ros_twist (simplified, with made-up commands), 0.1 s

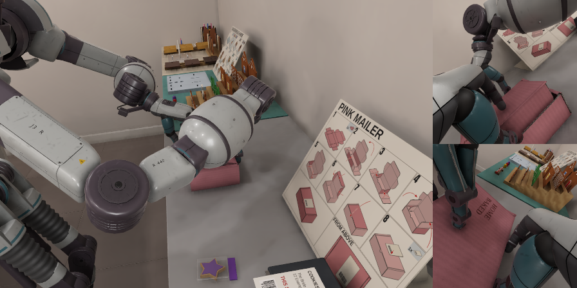R 679 -48 52, -10 0 -99, 0 100 0, 34, tips 21 20 153, 22 96 155, 9 54 93. L 546 -40 98, 30 -11 -95, -89 32 -32, 27, tips 21 -26 153, 22 -92 155, 8 -55 83. Base. Camera 518 -1003 571, 10 89 -45, 99 -15 -9

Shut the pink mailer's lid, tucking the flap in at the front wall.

right_twist: {linear: {x: 0.020, y: -0.189, z: 0.124}, angular: {x: 0.15, y: -0.15, z: -0.22}}
right_gripper: {position: 0.021}
right_thumb: {thumb_x: 0.001, thumb_y: 0.039, thumb_z: 0.000}
right_index: {index_x: 0.010, index_y: -0.036, index_z: 0.000}
right_middle: {middle_x: 0.000, middle_y: 0.000, middle_z: 0.000}
left_twist: {linear: {x: -0.020, y: -0.007, z: -0.020}, angular: {x: 0.25, y: 0.62, z: 0.01}}
left_gripper: {position: 0.020}
left_thumb: {thumb_x: 0.000, thumb_y: 0.000, thumb_z: 0.000}
left_index: {index_x: 0.000, index_y: 0.000, index_z: 0.000}
left_middle: {middle_x: 0.000, middle_y: 0.000, middle_z: 0.000}
cmd_vel: {linear: {x: 0.000, y: 0.000}, angular: {z: 0.00}}
